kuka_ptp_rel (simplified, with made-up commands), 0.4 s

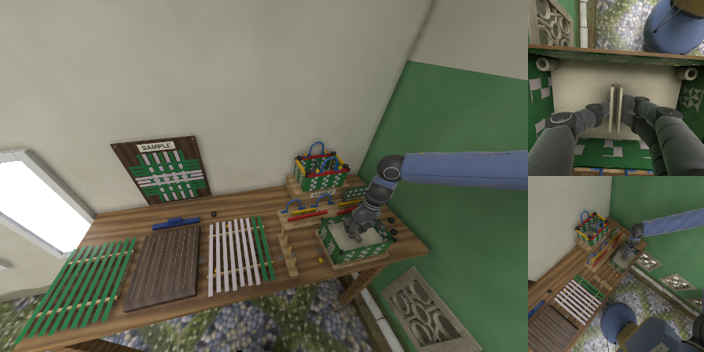R joints 104 61 -126 119 -66 -5 41, 600 -401 115, -1 0 -100, -25 97 0, 12, tips 0 -19 176, 15 16 178, -15 16 178. Torso joints 799. Base. Camera 141 -6 824, 76 3 -65, 4 -100 -1

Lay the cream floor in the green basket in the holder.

PTP_REL {A1 -6.62, A2 -0.58, A3 1.97, A4 -2.72, A5 2.53, A6 -3.34, A7 -2.03}
GRIP(0.1)
SET_torso({t1 1.5})
